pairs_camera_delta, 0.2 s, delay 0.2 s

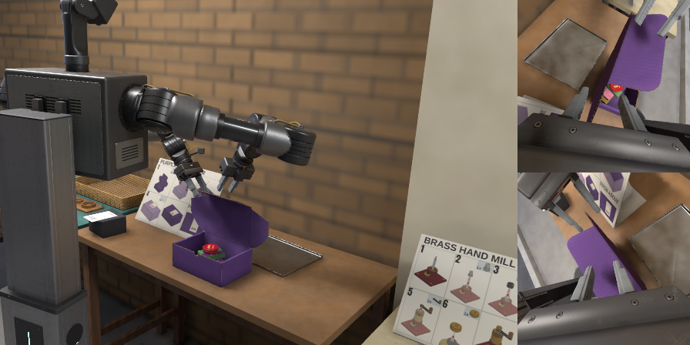R -117 55 1689, -45 71 54, 84 14 52, 35. L -217 74 1804, 51 84 -17, -46 10 -88, 54. Base. Camera 787, 5 -97 -25

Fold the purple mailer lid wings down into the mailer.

R: position x=+36 y=+6 z=-9 rotation rx=-9.3 ry=+13.5 rz=+5.8 grip=+17 | L: position x=-11 y=-33 z=+1 rotation rx=-4.2 ry=-17.1 rz=+6.0 grip=+14 | base forward=+0 left=+0 turn_left=+0.0
